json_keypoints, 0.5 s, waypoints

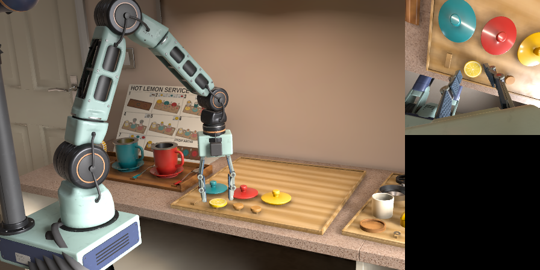R 382 -169 849, -1 0 -100, 55 -83 -1, 64. Base. Camera -829 -866 1411, 82 50 -27, 50 -86 -6
{"arm": {"points": [383.1, -169.0, 968.5, 358.6, -133.5, 848.9, 405.1, -203.7, 848.2]}, "base": [0.0, 0.0, 0.000]}

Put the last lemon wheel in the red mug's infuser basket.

{"arm": {"points": [382.8, -169.2, 957.8, 358.9, -133.8, 838.0, 405.3, -204.2, 837.6]}, "base": [0.0, 0.1, 0.000]}
